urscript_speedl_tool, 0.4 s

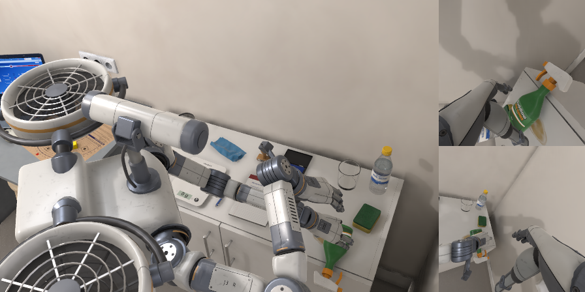R 145 881 651, 0 100 0, 96 0 29, 96, tips 15 -12 123, 21 106 124, 4 106 125, -13 107 122, -28 104 102. L 238 1199 764, 22 88 41, -86 -2 51, 96, tips 15 12 123, 24 -105 124, 7 -107 125, -9 -40 66, -21 -39 59. Camera 1303, -7 70 71, 100 10 0

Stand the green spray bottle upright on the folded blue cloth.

speedl(in_tool([0.000, 0.000, 0.000, 0.00, 0.00, 0.00]), a=5) # right
rq_move(0) # right
set_thumb([0.000, 0.000, 0.000]) # right
set_index([0.000, 0.000, 0.000]) # right
set_middle([0.000, 0.000, 0.000]) # right
set_ring([0.000, 0.000, 0.000]) # right
set_little([0.000, 0.000, 0.000]) # right
speedl(in_tool([0.010, -0.005, 0.008, 0.00, 0.00, 0.00]), a=5) # left
rq_move(0) # left
set_thumb([0.000, 0.000, 0.000]) # left
set_index([0.000, 0.000, 0.000]) # left
set_middle([0.000, 0.000, 0.000]) # left
set_ring([0.000, 0.000, 0.000]) # left
set_little([0.000, 0.000, 0.000]) # left
